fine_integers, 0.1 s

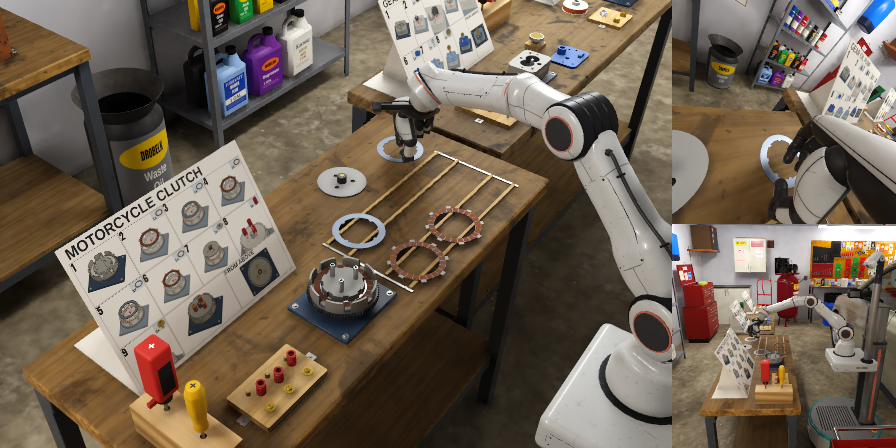R 799 -315 25, -1 1 -100, 68 -73 -1, 15, tips 24 41 155, 25 92 157, 9 62 105, -14 57 93, -30 55 84. Base. Camera -9 1026 1108, 46 -61 -65, -80 -61 0
79857,-31456,2543,-29084,-11484,28,1508,2398,4076,15484,2478,9240,15672,868,6189,10539,-1370,5676,9330,-3035,5521,8436,0,0,0

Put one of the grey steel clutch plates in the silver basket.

79966,-31457,2168,-29201,-11563,-32,1480,2403,4082,15483,2485,9281,15666,865,6189,10528,-1373,5678,9347,-2969,5467,8348,9,-10,5
